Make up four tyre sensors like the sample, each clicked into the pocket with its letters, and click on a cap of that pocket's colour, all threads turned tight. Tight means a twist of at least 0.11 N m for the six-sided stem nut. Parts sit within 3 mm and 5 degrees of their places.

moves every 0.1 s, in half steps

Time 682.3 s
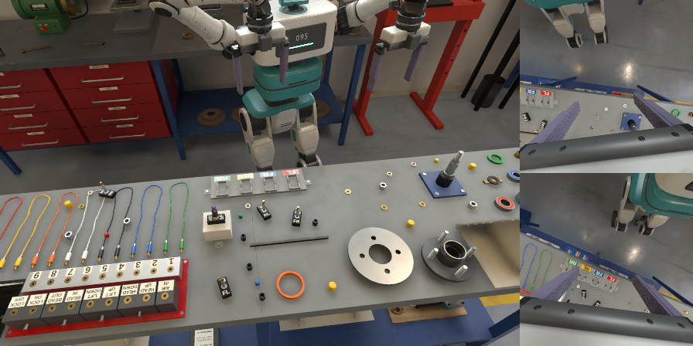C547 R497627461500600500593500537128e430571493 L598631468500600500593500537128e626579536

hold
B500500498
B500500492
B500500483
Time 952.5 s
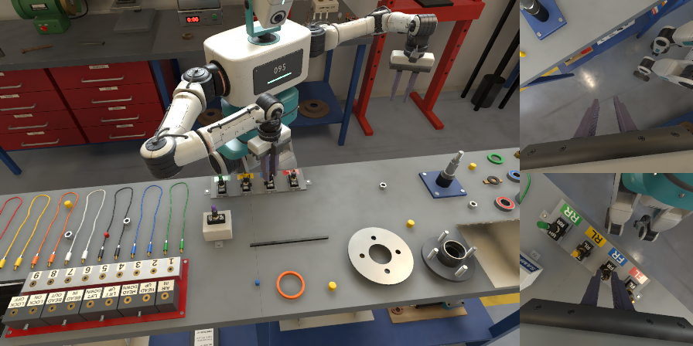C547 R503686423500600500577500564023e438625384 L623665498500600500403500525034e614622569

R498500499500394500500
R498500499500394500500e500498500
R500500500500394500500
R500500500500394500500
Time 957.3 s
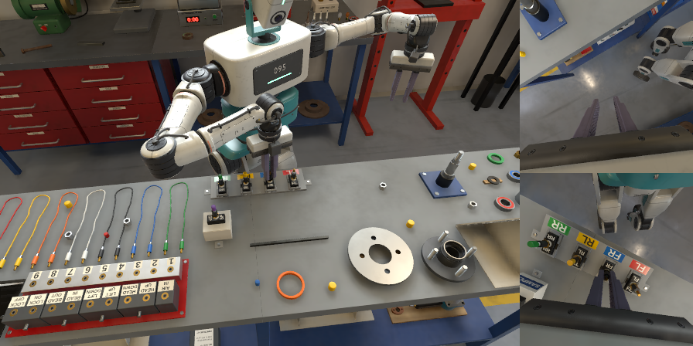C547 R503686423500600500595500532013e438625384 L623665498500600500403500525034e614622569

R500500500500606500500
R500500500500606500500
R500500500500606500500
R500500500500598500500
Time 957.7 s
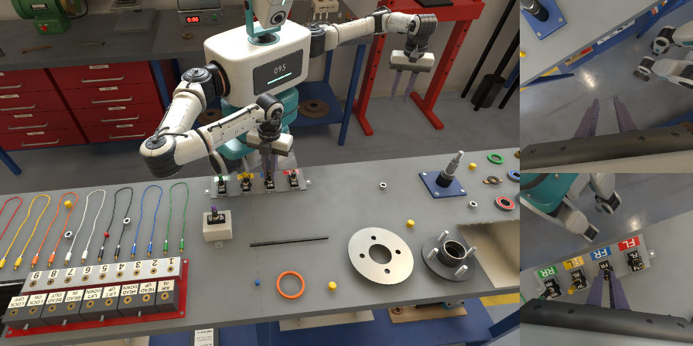C547 R502686423500600500589500454013e438624384 L623665498500600500403500525034e614622569

R500500500500562500500
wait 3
R500500500500500500510
hold
hold
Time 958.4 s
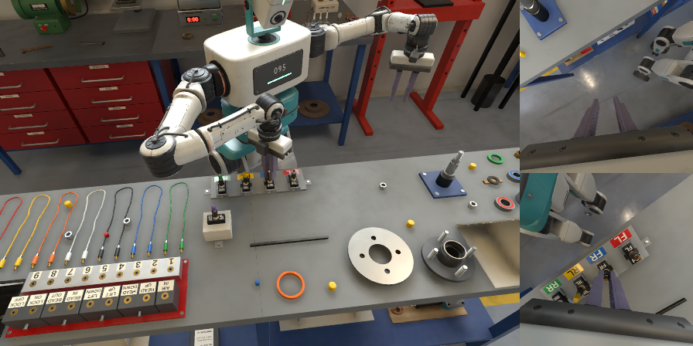C547 R502686423500600500579500439013e438624384 L623665498500600500403500525034e614622569

hold
hold
hold
R500500500500476500500
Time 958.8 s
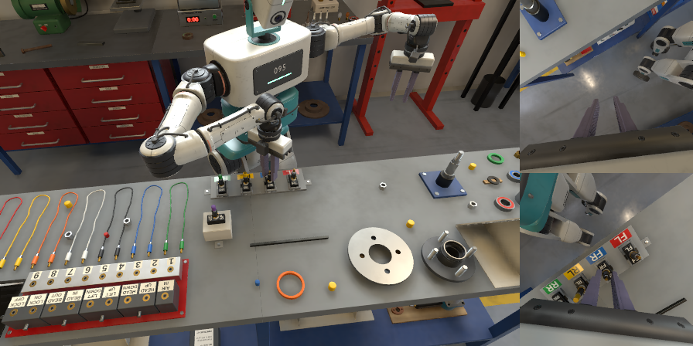C547 R502686423500600500579500439023e438624384 L623665498500600500403500525034e614622569

R500500500500434500500e502494501
R500500500500404500500
R500500500500394500500
R500500500500394500500
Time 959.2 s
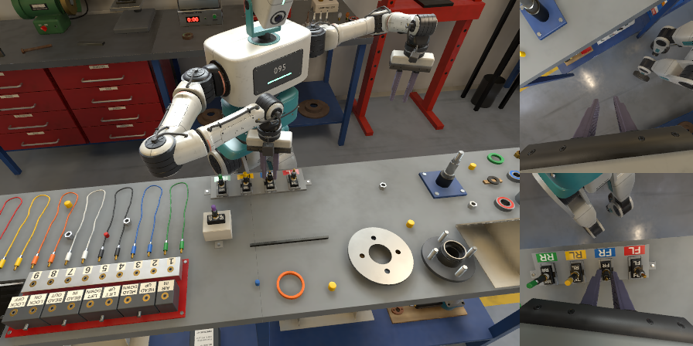C547 R503686423500600500600500498023e438624384 L623665498500600500403500525034e614622569

R500500500500394500500
R500500500500394500500
R500500500500394500500e503498500
R500500500499394502500
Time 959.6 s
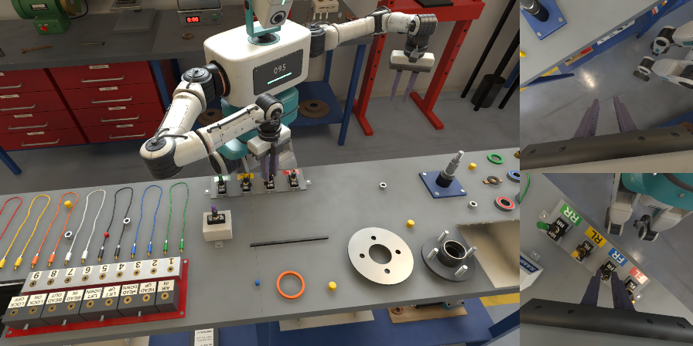C547 R503686423501600500577500563023e438625384 L623665498500600500403500525034e614622569

R500500500499394502500
R500500500500394500500
R500500500500394500500
R500500500500394500500
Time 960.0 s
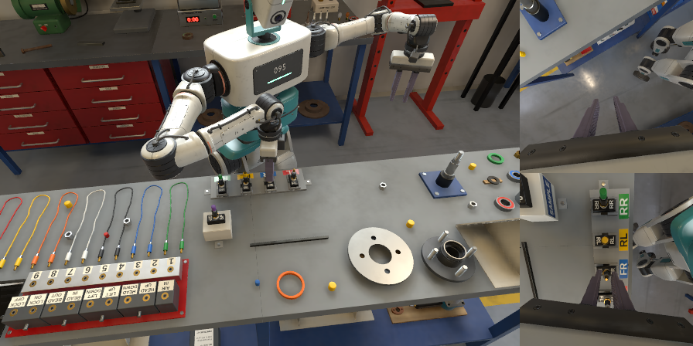C547 R503686423500600500498500600023e438626384 L623665498500600500403500525034e614622569

R500500500500394500500e500496500
R500500500500396500500
R500500500500396500500
R500500500500394500500
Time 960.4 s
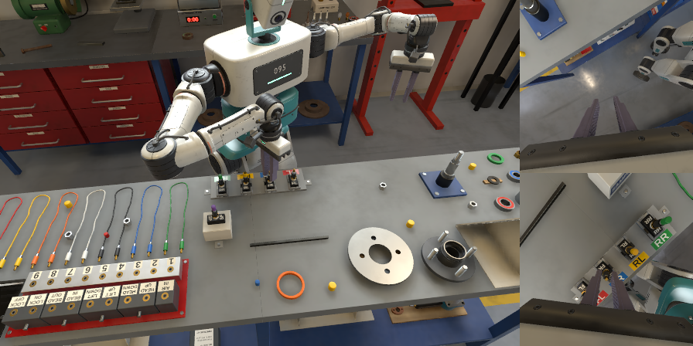C547 R503686423500600500427500568023e438626384 L623665498500600500403500525034e614622569

R500500500500394500500
R500500500500394500500
R500500500500394500500e500496500
R500500500500394500500
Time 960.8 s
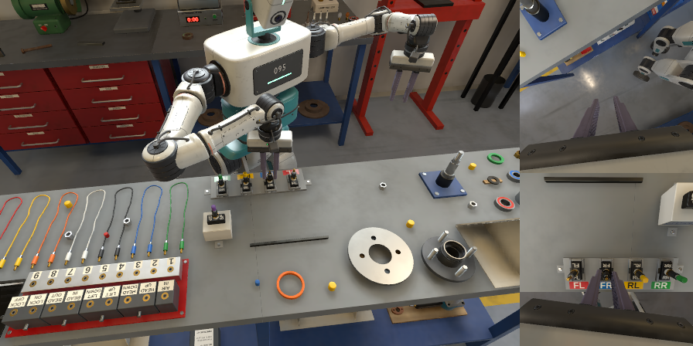C547 R503686423500600500400500504023e439627384 L623665498500600500403500525034e614622569

R500500500500394500500
R500502500500394500500
R500500500500394500500
R500500500500394500500
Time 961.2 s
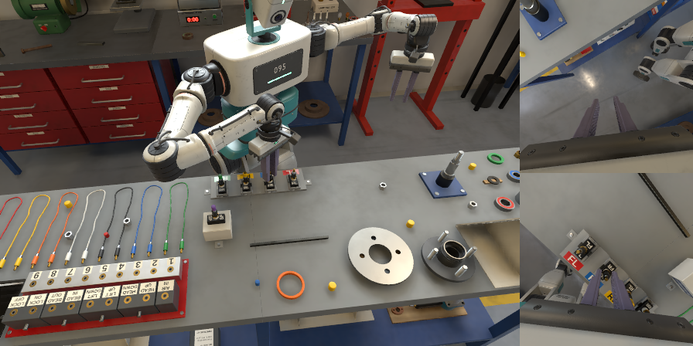C547 R503686423499600500435500424023e439627384 L623665498500600500403500525034e614622569

R500500500501394498500e499500502
R500500500501418498500
R500500500500462500500
hold
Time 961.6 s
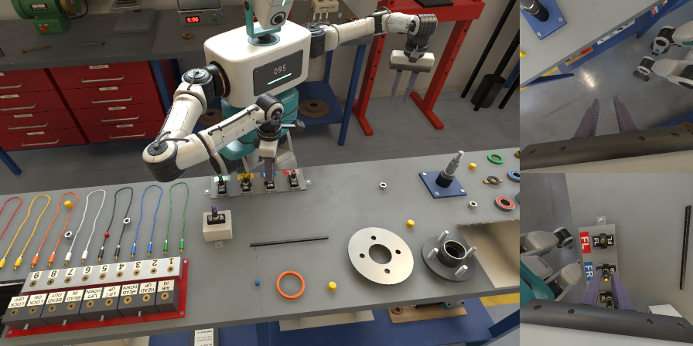C547 R503686423500600500486500401023e439628384 L623665498500600500403500525034e614622569

R500500500500500500500
R500500500500500500477
hold
hold
hold
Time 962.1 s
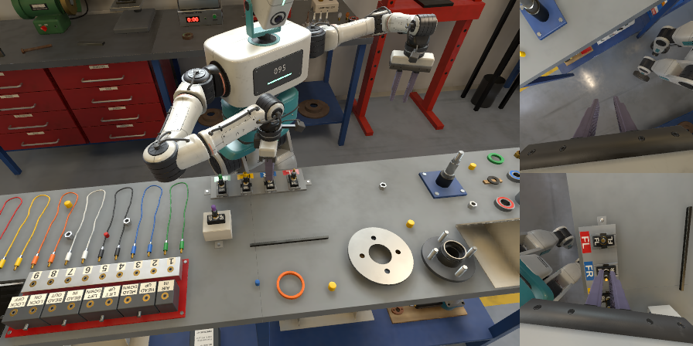C547 R503686423500600500487500401014e439628384 L623665498500600500403500525034e614622569

hold
hold
R500500500500524500500
R500500500500568500500
R500500500500596500500
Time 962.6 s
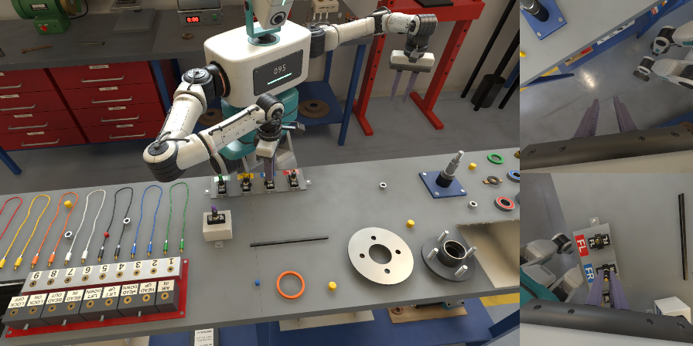C547 R503686423500600500464500407013e439628384 L623665498500600500403500525034e614622569

R500500500500604500500e496494499
R500500500500606500500
R500500500500606500500
R500500500500606500500
